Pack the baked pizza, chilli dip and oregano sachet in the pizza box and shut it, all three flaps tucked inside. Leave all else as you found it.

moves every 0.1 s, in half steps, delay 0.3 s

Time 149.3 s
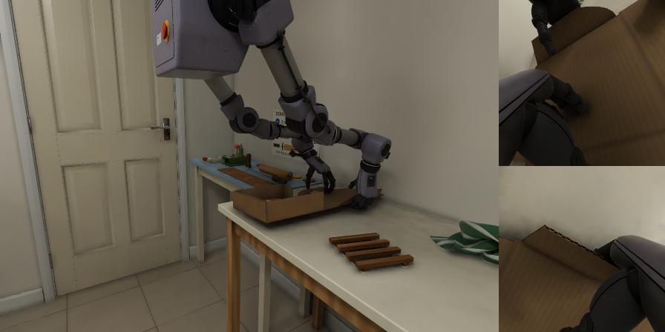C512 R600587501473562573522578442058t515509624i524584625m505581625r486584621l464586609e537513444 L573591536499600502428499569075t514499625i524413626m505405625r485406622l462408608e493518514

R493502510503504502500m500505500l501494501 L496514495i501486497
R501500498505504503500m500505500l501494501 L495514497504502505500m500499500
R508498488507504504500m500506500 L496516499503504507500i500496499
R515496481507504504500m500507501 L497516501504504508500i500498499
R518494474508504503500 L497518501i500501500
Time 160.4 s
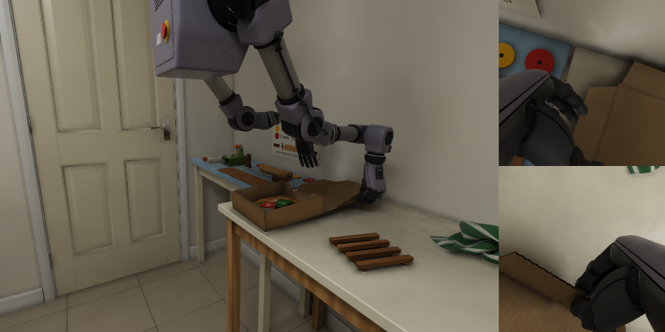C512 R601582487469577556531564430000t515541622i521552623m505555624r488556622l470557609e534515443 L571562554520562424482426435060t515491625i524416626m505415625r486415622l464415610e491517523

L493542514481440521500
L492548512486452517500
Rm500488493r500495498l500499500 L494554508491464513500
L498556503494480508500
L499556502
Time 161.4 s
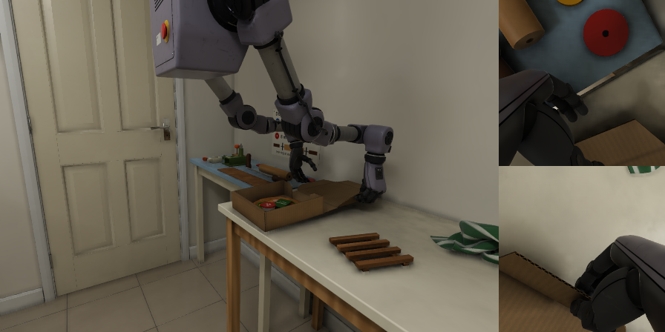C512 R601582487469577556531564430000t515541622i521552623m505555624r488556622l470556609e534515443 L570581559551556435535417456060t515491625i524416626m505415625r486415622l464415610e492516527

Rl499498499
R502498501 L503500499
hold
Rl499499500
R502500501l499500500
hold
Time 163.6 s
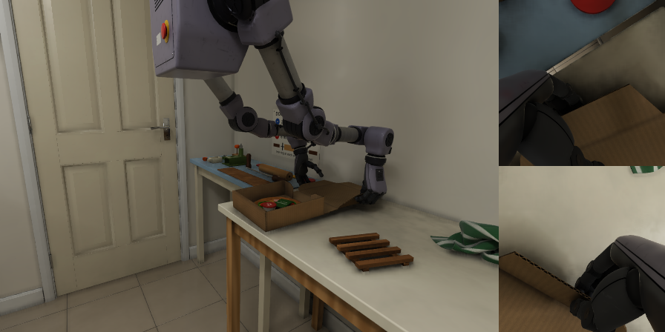C512 R601584487470577556532564430000t516541622i521553623m505554624r488555622l470555609e535515442 L574585546554550433532414461060t515491625i524416626m505416625r486415622l464413609e492518519

R501512506t500502500i500499500m500499500r500500499 Ll501503500
R498504506t500499500i500501500m500501500r500501500l500501501 Ll501503501
R497498508m500501500r500501500l500502500
R496498507l500501500
R497496505l500501500
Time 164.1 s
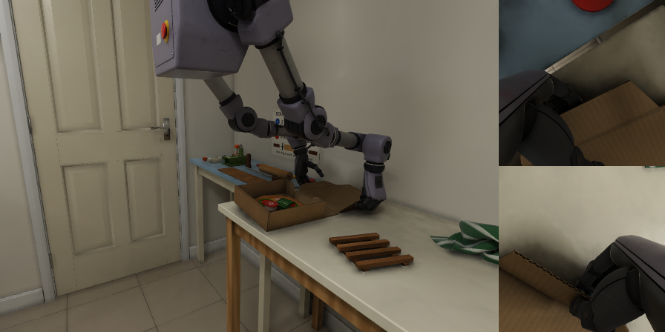C512 R602589488471577557533564431000t516539623i521553624m505555624r488555621l470555609e536514443 L574585546554550433532413461060t515491625i524416626m505416625r486415622l464415609e492518519

R497496505t501498499i500503500m500504500r500504500l499504500
R497496505t500491500i501510500m500510500r499510500l498509500
R497496505t500494501i501508501m500507501r499506500l499507500 Lm500499500
R498496503t499492502i501510501m500507501r499507500l498508500
R499496504t499495502l499505500
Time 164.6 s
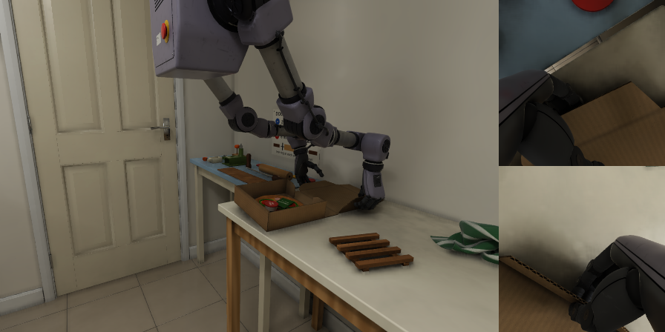C512 R601589489471577557533564431003t516538622i521555624m505556624r488557622l470557609e535514443 L574585546554550432532413461060t515491625i524416626m505416625r486415622l464416609e492518519

R499496504t500493501i501507500m500506500r499507500l499507500
R499496504t500497500i500502500m500503500r500503500l499503500 Ll500501500
R498496503t500495500i500504500m500505500r500505500l499505500
R497496505t500497500m500502500r500502500l500502500
R497496505t500494500i500505500m500505500r500505500l499505500
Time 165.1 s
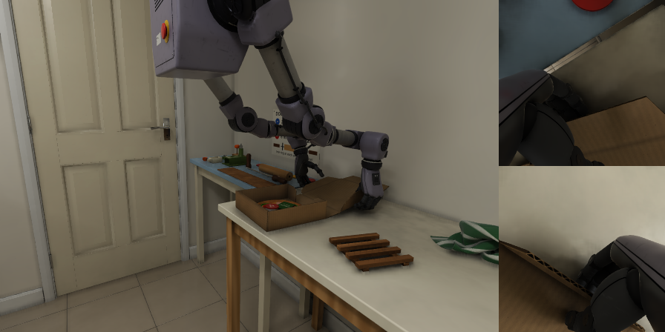C512 R601587491471577557533564431027t515526624i522569625m505568625r487569622l467569609e535514444 L574585546554550433532413461060t515491625i524416626m505416625r486415622l464416610e492518519

R501490506504502501500t500497500m500503500r500502500l500502500
R507476507513506506500t500494500i500505500m500505500r500505500l499505500
R509464511520508509500t500497500i500503500m500503500r500502500l499502500
R507458519522508510500t500494500i500505500m500505500r500505500l499505500 Ll500500501
R500468524522508510500t500493500i501507500m500507500r499507500l499506500 Lm500499500
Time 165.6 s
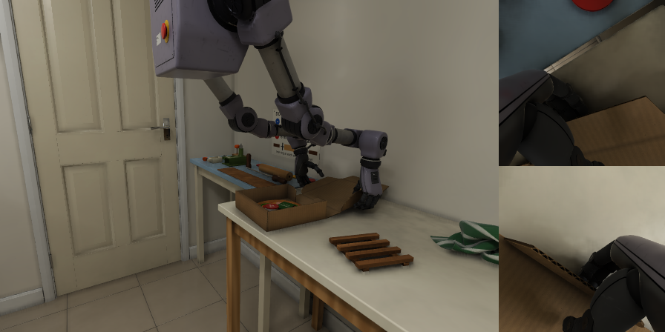C512 R601586492472576559532565432038t515521624i523574625m505573625r487575622l466574609e534514444 L574585546554550433532413461060t515491625i524416626m505416625r486415622l464416609e492518519

R497482529520508509500t500492500i501507500m500509500r499510499l498508500 Lm500499500
R495496528519508508500m500508500r499507499 Ll500499500
R493506529519506508500r500504500
R489514527519506508500r500500501 Ll500501500
R490520525517506507500m500498500r500497501
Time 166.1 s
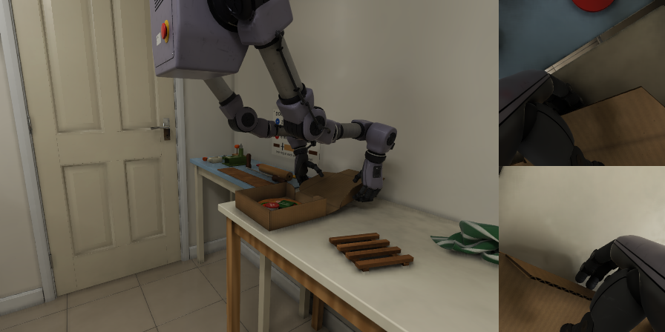C512 R602578498471561574522579443058t515511624i524583625m505586625r486587621l464583609e536515442 L574585546554550433532414461060t515491625i524416626m505416625r486415622l464413610e492518520

R488526525515506506500i500499501m500496500r500495501 Lm500498500l501504500
R485528526511506505500m500494500r501493501
R488530518507504504500m500494500r501494500 Ll501505500
R490530515m500494500r501494500 Ll501505500
R492526512502502501500m500495500r501494500
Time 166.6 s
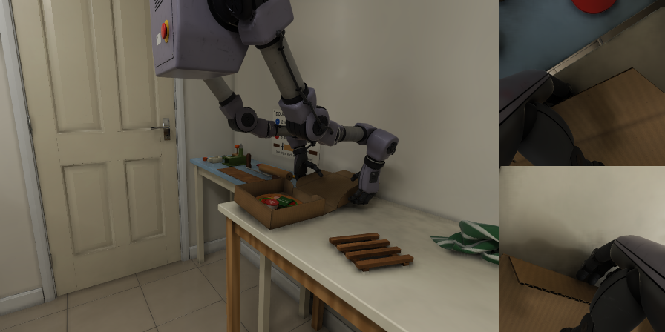C512 R600581503472549582516587453062t515509624i524584625m505589625r485589621l464585609e537514441 L574585546554550432532413461060t515491625i524416626m505416625r486415622l464413609e492518520

R492516509m500496500 Ll500502501
R491510510r500497501
Rm500502501
Rm500504501
R491506513m500505501 L503500499l500499500
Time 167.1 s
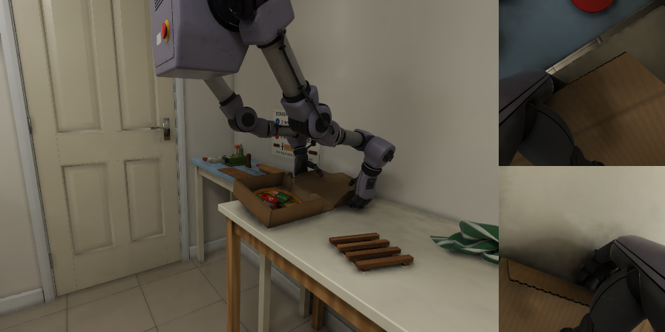C512 R600586505473549583515587453057t515509624i524584626m505580625r486583621l464585609e539513442 L574585546554550432532413461060t515491625i524416626m505415625r486415622l465418609e492518520

R490506518504498501500r500499500 L501500506502498501500
R491506520m500506501 L499500512503498502500m500499500l500498500
R493504522502498501500m500506501r500499500 L497500515503496502500
R494504520502498501500m500507501r500499500 L496500517503496502500l500499500
R494504523502498501500 L494500520505498503500
R495504521502496501500m500507500r500499500 L495500521
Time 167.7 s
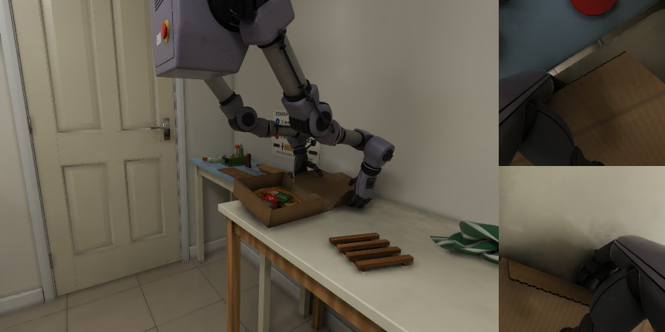C512 R600586506472550582516587453058t515509624i524584626m505581625r486584622l464585609e539512443 L574585547554551432532414461060t515491625i524416626m505415625r486415622l464417610e492517521

R497502515500496500500 L495500518503498502500
R498502513m500507500r500501500 L493500517502498504500
R499502512499498497500 L493500517502498504500
R499502512498496499500 L494500520504500505500
R500502510497496498500r500501500 L492500519508502506500m500499501
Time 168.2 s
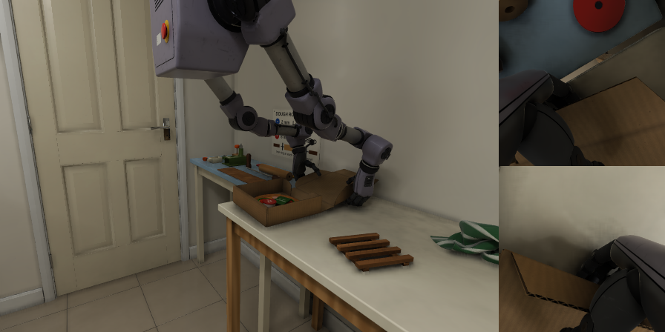C512 R600585510470551581517586452060t515509624i524584626m505584625r486583622l464586609e543506447 L573585552554554435534416459060t515491625i524416626m505415625r486415622l464415609e492517523

R502502504497496498500l500499501 L493500514512504511500
R504504498493496496500m500503500l500498501 L492500512517506514500
R506504492492496497500 L494500508517506514500
R504502493m500503500l500499500 Lm500501499
L498502499
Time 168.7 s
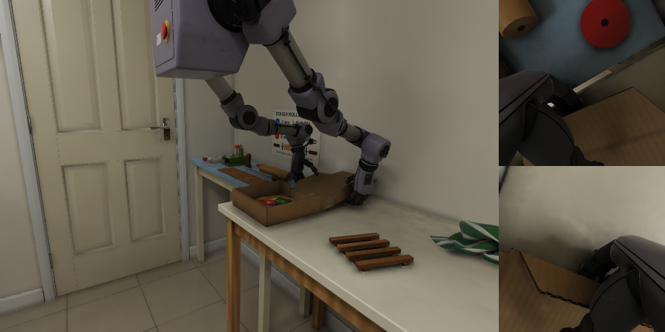C512 R600585512468553579519585450061t515509624i524584626m505586625r486584622l464586609e545503449 L571586556551559438538420454060t515491625i524416626m505415626r486415622l464415609e493516524

Rm500502500l500499500
hold
L500500500
Rm500502500
R498502499m500502500
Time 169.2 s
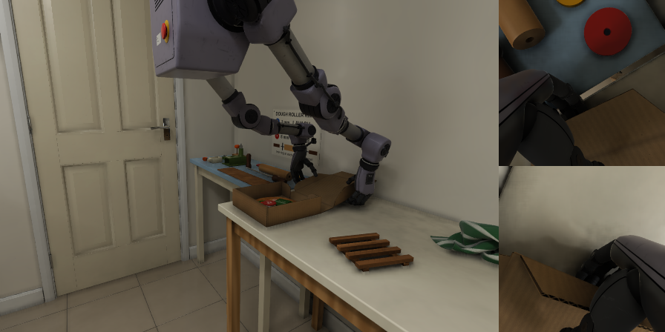C512 R601586511468556576521583448060t515509624i524584626m505585625r486584622l464585610e547500450 L570586557545567441541426447060t515491625i524416626m505416625r486415622l464415609e495515522

Rm500501500
hold
Rl500499500
R498502499 Ll500501499
Lt500499500i500501500m500501500r500501500
R495502497502502501500 L500502490500502500500t500498500r500503500l500501500
R494502494503504502500 L500504478500504500500t500489499i500506500m500503500r500505500l501503501
R492502490505504503500m500502501 L500506471502504501500t501475496i499513499m500507499l501505501
R493500488506504502500l500499500 L502506472502502504500t502468493i499517497m500510498r501506500l500504501
R493500486 L501504477504502505500t503469491i498519496m500513498
R491502482500502500500m500503500 L500504478507504504500t501483495m500511499r501506500l500502500
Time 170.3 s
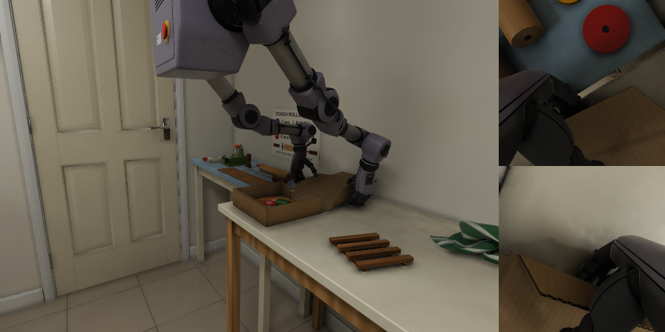C512 R601586510468555577520583448059t515509624i524584626m505584625r486584622l464585609e545503449 L570587556544567440540426446056t515488624i524418626m505417625r486418622l464415609e495516521

R490502479 L497504483510504507500t498522506i501493503m500500502l502510500
R491500477m500504500 L497504491512504508500t497527507i501490503m500499502r500505500l502512500
R492500476499500502500 L495502497510504509500t498529506i501490503l502511500
R492500476m500504500 L497500501510504507500t499508501i500500501r500501500l500502500
R496500485 L498498503t500497500i500501500r500503500l500501500
